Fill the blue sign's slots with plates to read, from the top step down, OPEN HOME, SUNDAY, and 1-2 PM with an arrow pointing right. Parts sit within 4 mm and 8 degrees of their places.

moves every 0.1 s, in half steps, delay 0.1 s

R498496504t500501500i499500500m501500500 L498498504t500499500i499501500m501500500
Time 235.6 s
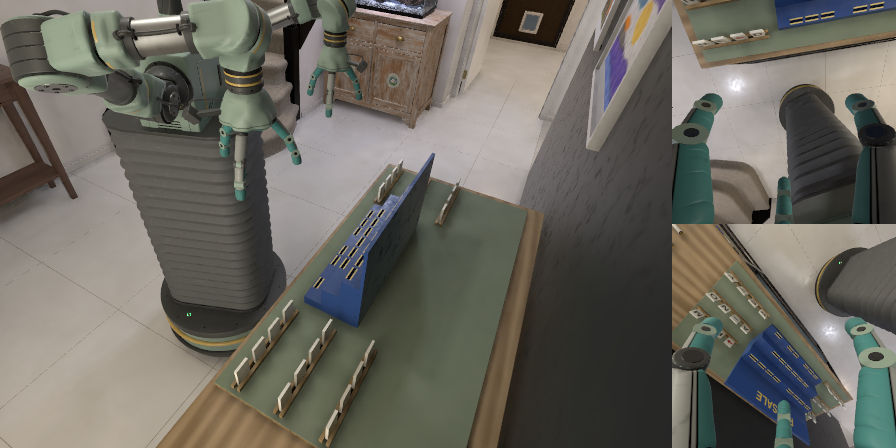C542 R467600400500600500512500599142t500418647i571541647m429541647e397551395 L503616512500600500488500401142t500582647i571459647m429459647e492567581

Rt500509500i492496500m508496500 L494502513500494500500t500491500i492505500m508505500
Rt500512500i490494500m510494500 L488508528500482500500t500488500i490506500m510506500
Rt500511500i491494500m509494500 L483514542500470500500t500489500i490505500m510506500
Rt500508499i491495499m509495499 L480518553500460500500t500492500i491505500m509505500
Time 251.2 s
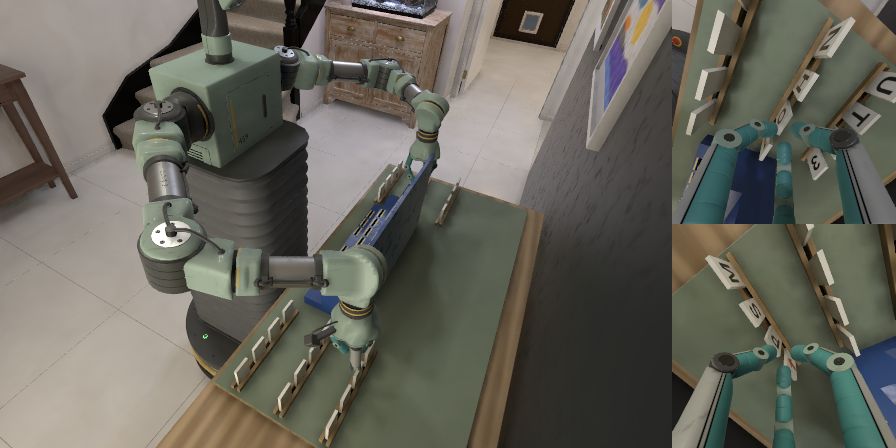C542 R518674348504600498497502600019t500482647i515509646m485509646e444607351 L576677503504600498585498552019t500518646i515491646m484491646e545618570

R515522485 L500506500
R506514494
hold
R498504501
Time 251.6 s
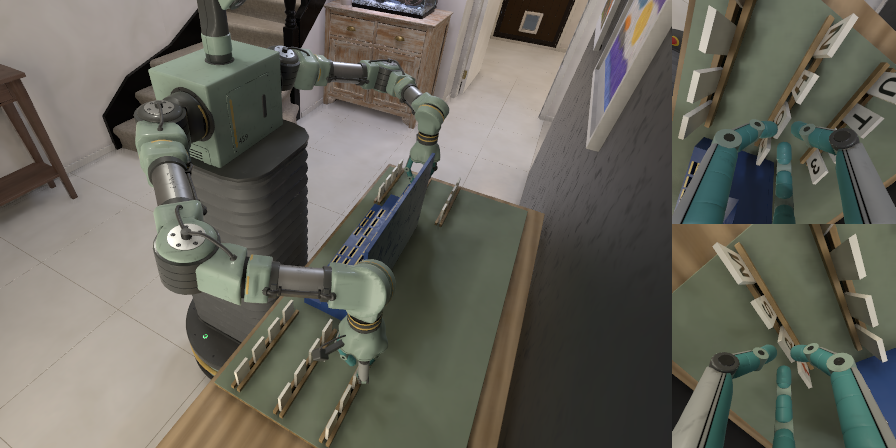C542 R521678345504600498497502600019t500482647i515509646m485509646e448609352 L576678503505600497585497552019t500518646i515491646m484491646e545619569

hold
R498498501
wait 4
L496496500
hold
hold
hold
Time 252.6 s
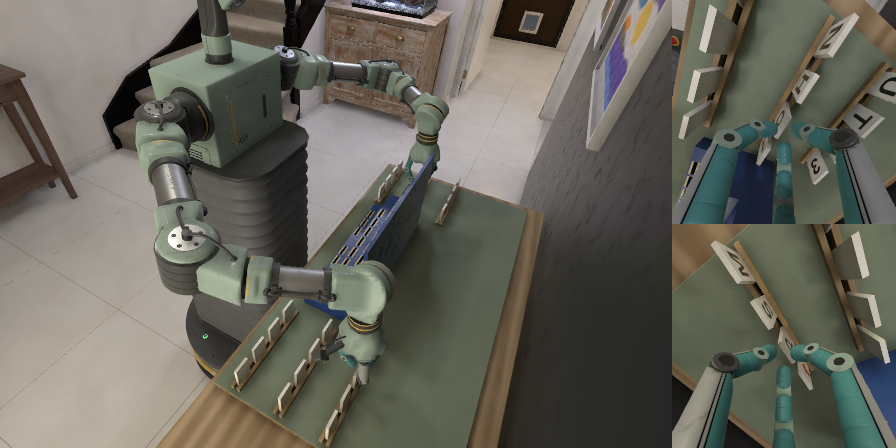C542 R521678345504600498497502600019t500482647i515509646m485509646e448610352 L576678503505600497585497552019t500518646i515491646m484491646e545619569

R498498501
R498502501
R499508503
R499512503
R501512502
R500512500497500499500
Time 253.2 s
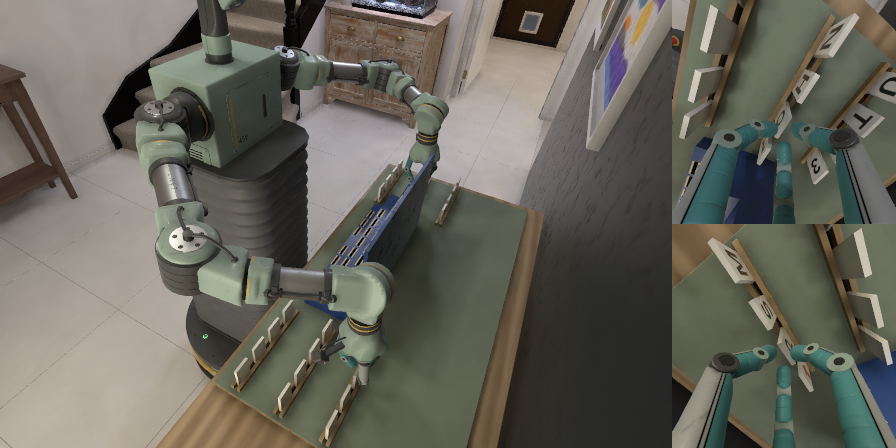C542 R521679345504600498497502600019t500482647i515509646m485509646e448610353 L576678503505600497585497552019t500518646i515491646m484491646e545619569

R498512501
R496514502
R496514502
R498512501
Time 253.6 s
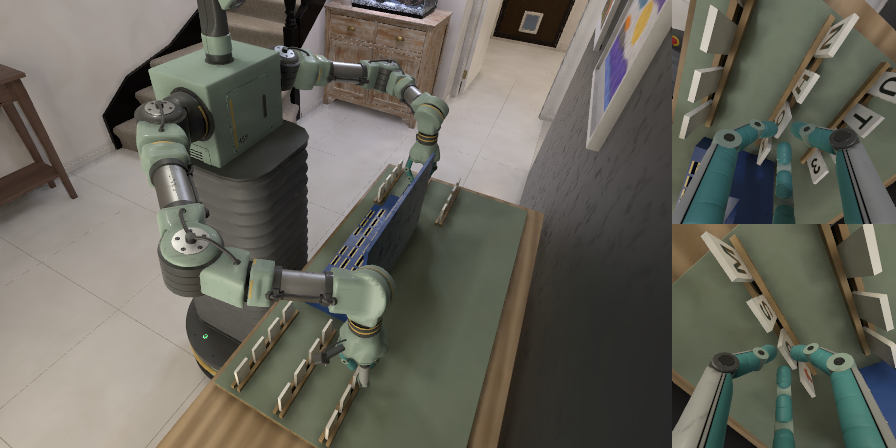C542 R521682345505600497497503600019t500482647i515509646m485509646e448612353 L576678503505600497585497552019t500518646i515491646m484491646e545619569

R498508501
hold
hold
hold
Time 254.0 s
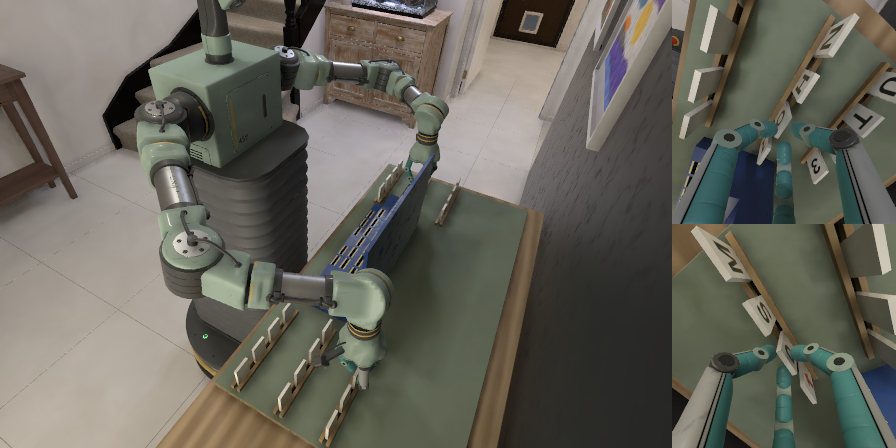C542 R521684345505600497497503600019t500482647i515509646m485509646e449613353 L576678503505600497585497552019t500518646i515491646m484491646e545619569

Rt500503500i499499501m501499501
Rt500505500i496498501m504498501
Rt500505500i496498500m504498500
Rt500505500i495497500m505497500
Rt500505500i495497500m505497500
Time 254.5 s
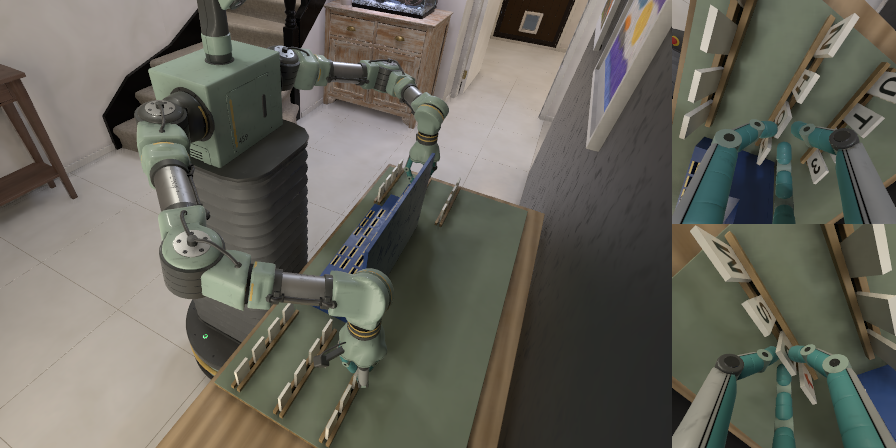C542 R521684345505600497497503600012t500487647i512507647m488507647e449613353 L576678503505600497585497552019t500518646i515491646m484491646e545619569

Rt500506500i499499500m505497500
Rt500500499m506497499
Rt500501499i497498498
Rt500506497i489494495m507497496
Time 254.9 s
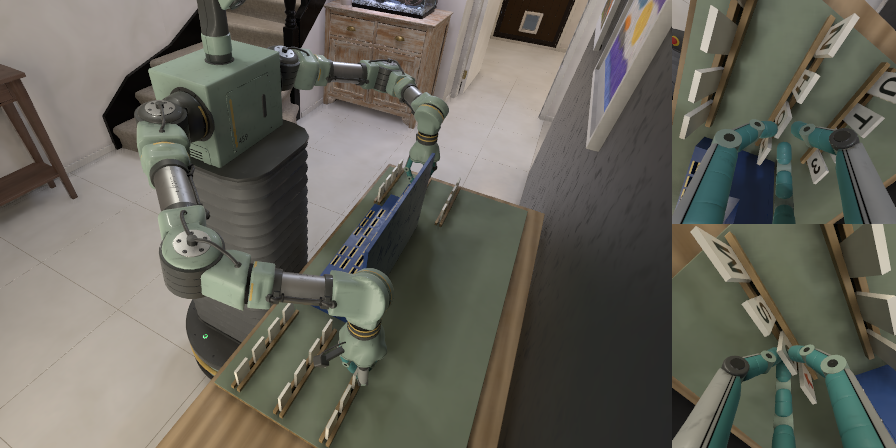C542 R521684345505600497497503600007t500489647i513507648m492504648e449613353 L576678503505600497585497552019t500518646i515491646m484491646e545619569

Rt500512495i483491491m511495493
Rt500514493i479489488m517491488
R498488501i480488488m516492489
R498474501
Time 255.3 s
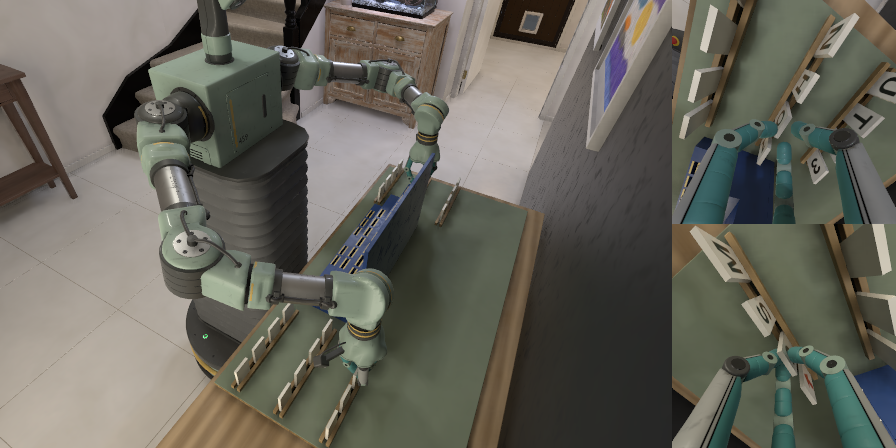C542 R521684345505600497497503600002t500492646i511507648m494502646e449613353 L576678503505600497585497552019t500518646i515491646m484491646e545619569

R492454507i481488488m515493490
R485436515m515494490
R464426535
R445422557
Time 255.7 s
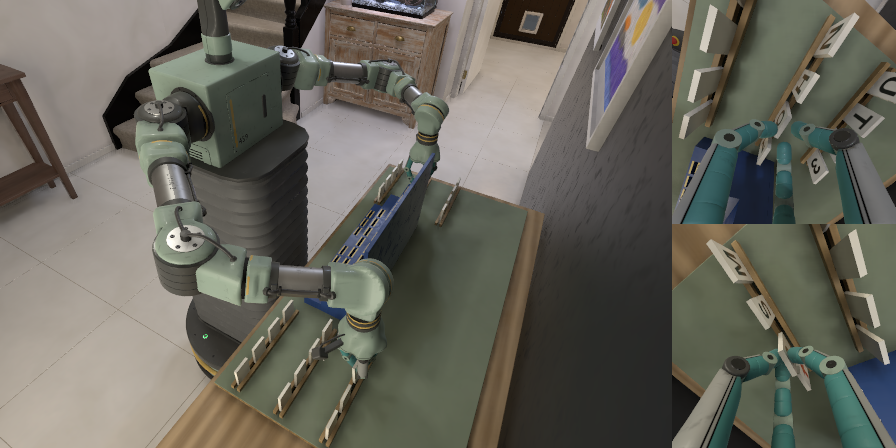C542 R520677347505600497498503600002t500492646i510507648m494502646e447610352 L576678503505600497585497552019t500518646i515491646m484491646e545619569

R429426579
R427432596501500497500
R436438608i482487488m515495491
R445442616e481472494 Le502504495
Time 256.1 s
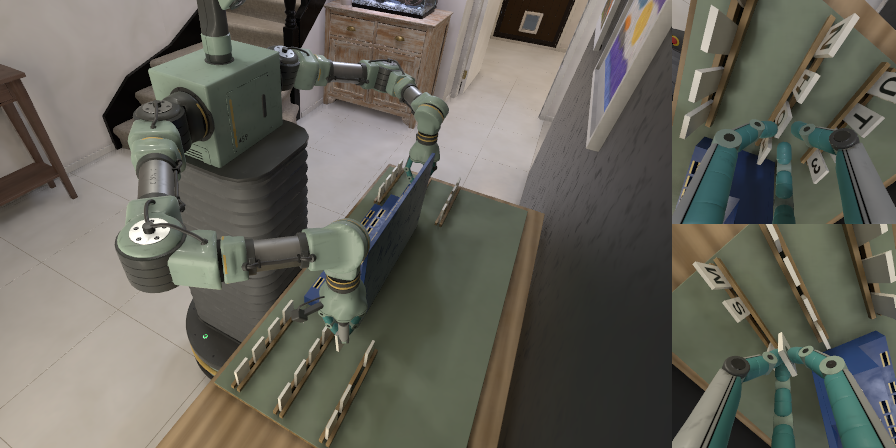C542 R510666359506600496497504600002t500492646i510507648m494502646e438604349 L576678503505600497585497552019t500518646i515491646m484491646e545619569

R463446625499498498500
R478450631
R496454634499498498500
R509458634i481486487m515496491
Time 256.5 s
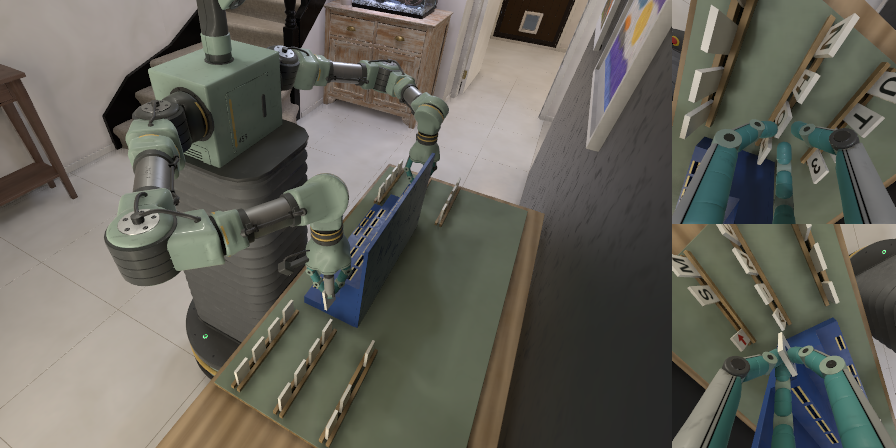C542 R504657379507600496497505600002t500492646i510507648m494502646e437600348 L576678503505600497585497552019t500518646i515491646m484491646e545619569

R521462632499500498500
R533466632
R543472629501500497500
R553474626501500497500
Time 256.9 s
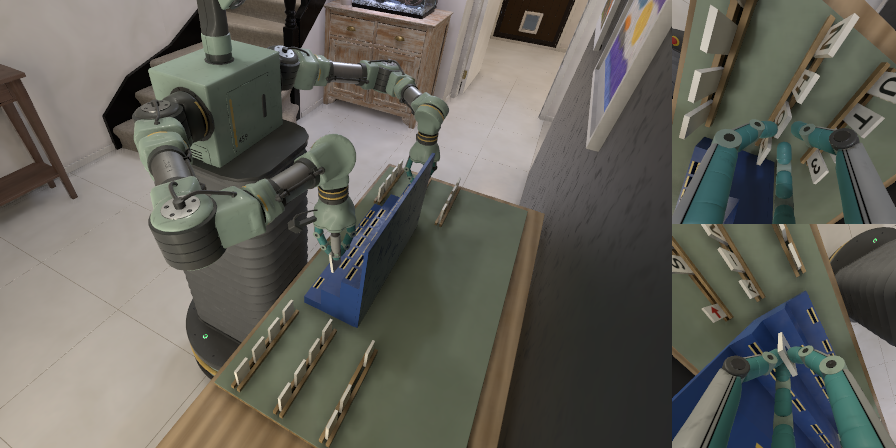C542 R508652400508600495497506600002t500492646i511507648m494502646e450597353 L576678503505600497585497552019t500518646i515491646m484491646e545619569

R561476624500500496500
R564478622m515497492
R568480620
R571482618499500498500
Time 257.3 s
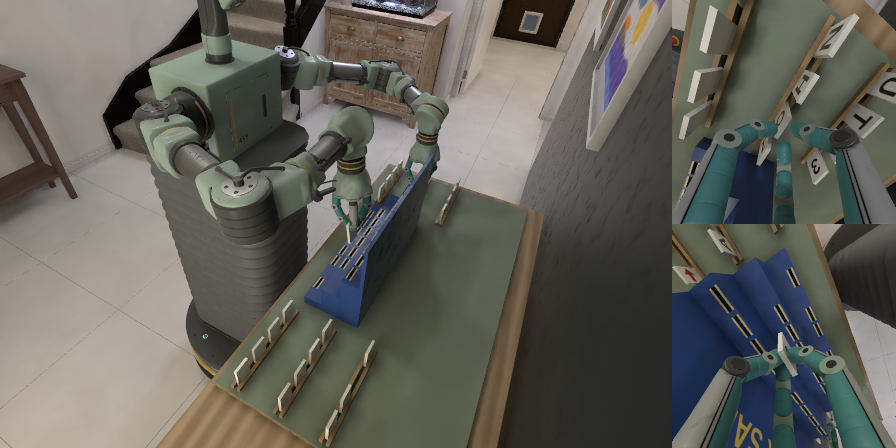C542 R518648420510599494497506600002t500492646i511507648m494502646e469595365 L576678503505600497585497552019t500518646i515491646m484491646e545619569

R574484615498500496500
R577486613
R579486612
R581488608
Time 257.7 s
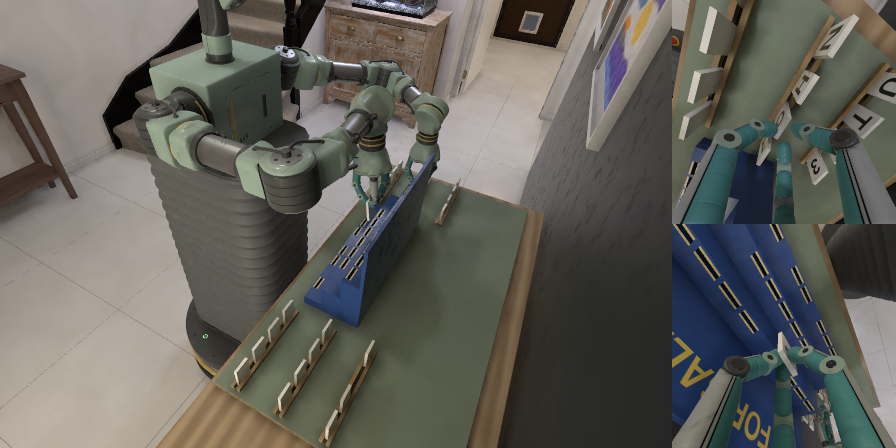C542 R531646439510599493497507600002t500492646i511507648m494502646e485592382 L576678503505600497585497552019t500518646i515491646m484491646e545619569

R579490600500500496500i481485486m515498492
R575492589
R565496569
R553500551
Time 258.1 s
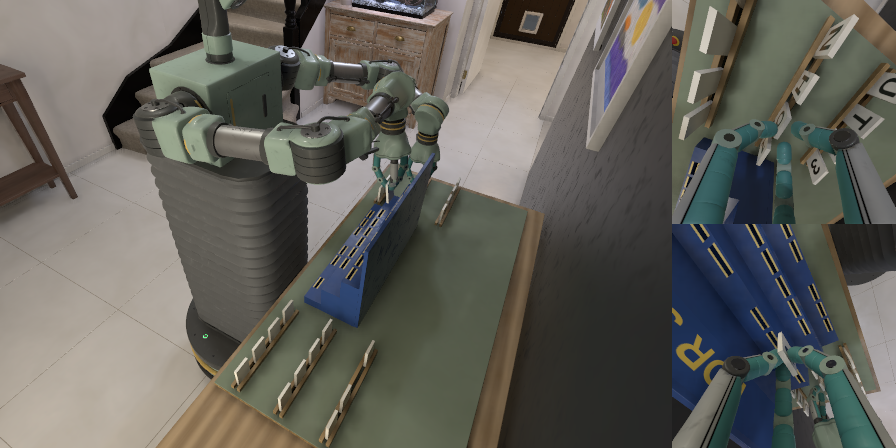C542 R544645455511599493497507600002t500492646i511506648m494502646e495591400 L576678503505600497585497552019t500518646i515491646m484491646e545619569

R540504531
R526504515
R515504506
R507502501
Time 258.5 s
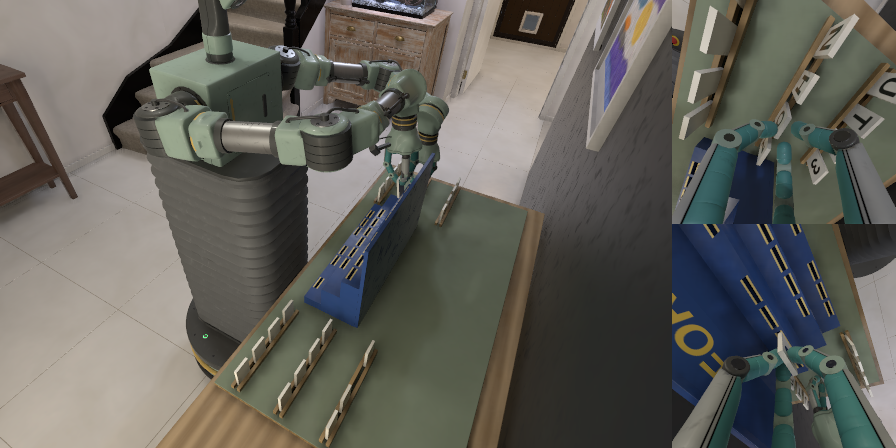C542 R551646460512599493497507600002t500492646i511506648m494503646e499591410 L576678503505600497585497552019t500518646i515491646m484491646e545619569

R502500499m515499492
hold
hold
hold
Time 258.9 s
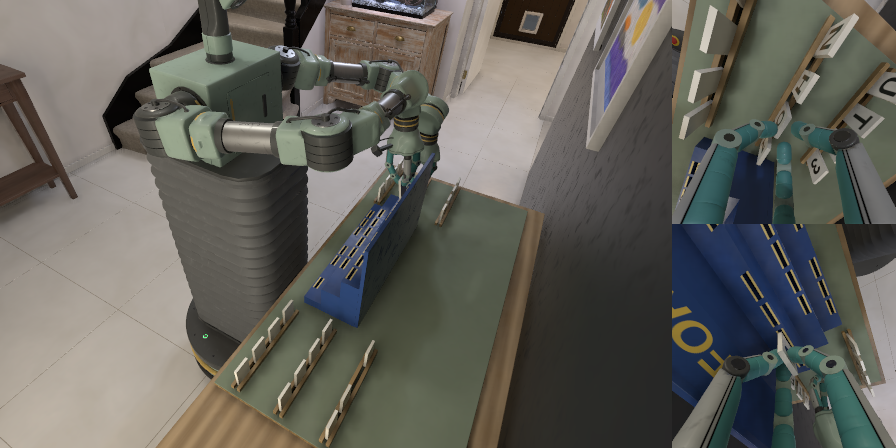C542 R552646461512599493497507600002t500492646i511506648m494503646e499591411 L576678503505600497585497552019t500518646i515491646m484491646e545619569

hold
hold
R495496496
Rm515500493
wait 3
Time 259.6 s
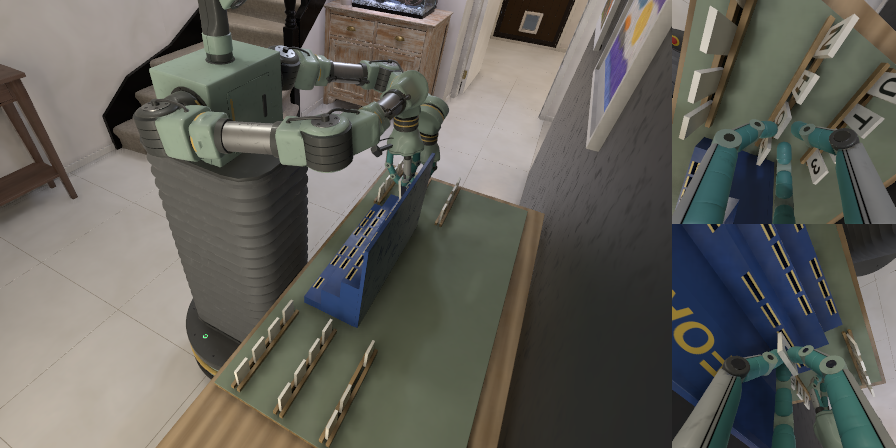C542 R552646460512599493497507600002t500493646i511507648m494503646e499591410 L576678503505600497585497552019t500518646i515491646m484491646e545619569

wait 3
Ri480485485
hold
L497498499
R498500501 L499502498
R501502502 L499508498
R501506502 L500510500
R500508500 L500512500
R497510499 L500512500
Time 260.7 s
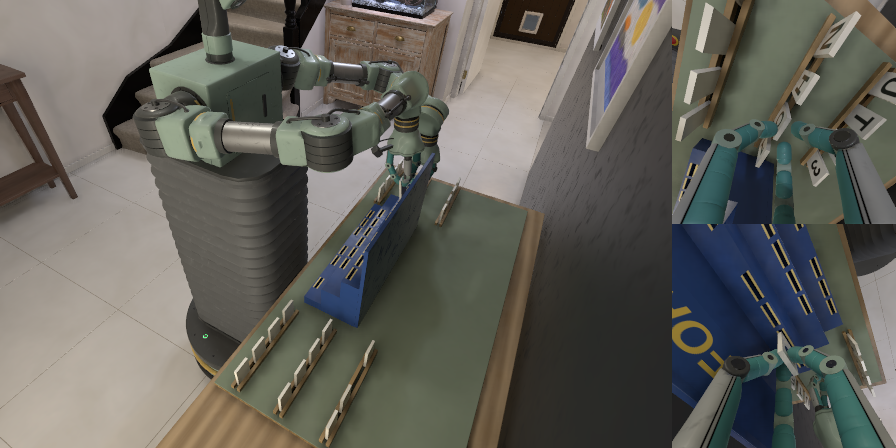C542 R552647460512599493497507600002t500493646i511507648m494503646e499592411 L576679503505600497585497552019t500518646i515491646m484491646e545620569

R497510499 L499512498
R497510499 L497512499
R497510499498500496500 L497512499
R499508498497500495500 L497512499
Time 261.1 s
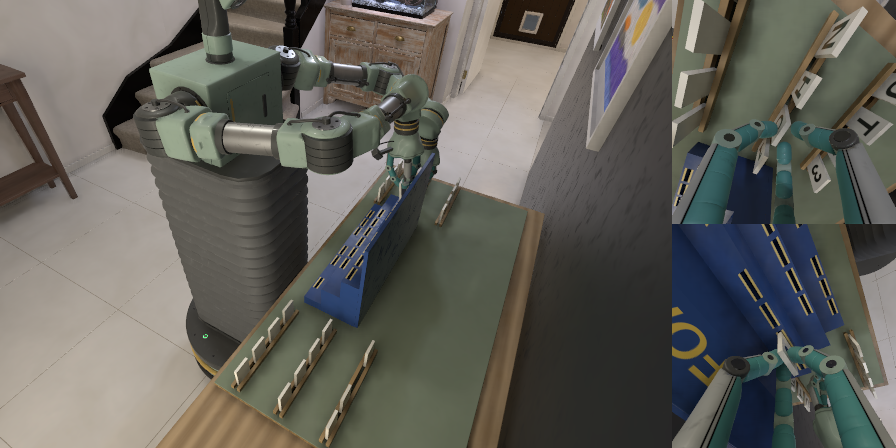C542 R553649460512599493497507600002t500493646i511507648m494503646e499593411 L577682503505600497585497552019t500518646i515491646m484491646e545621569

R501508497495500491500 L497508499
R503508494494500489500
R505508493493500488500
R505506493494500489500i479484484
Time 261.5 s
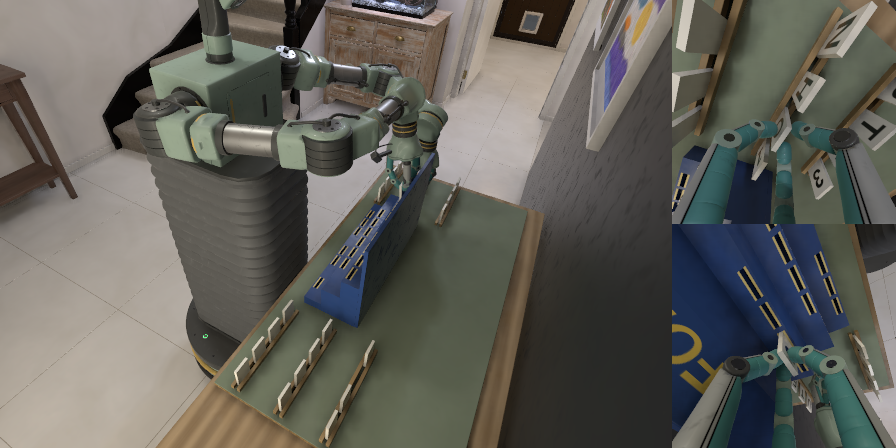C542 R553650460516598491498509600002t500493646i511507648m494503646e499594411 L577684503505600497585497552019t500518646i515491646m484491646e545622569

R503504496497500490500i481488488m515492489
R501500497
hold
R499498498499500498500
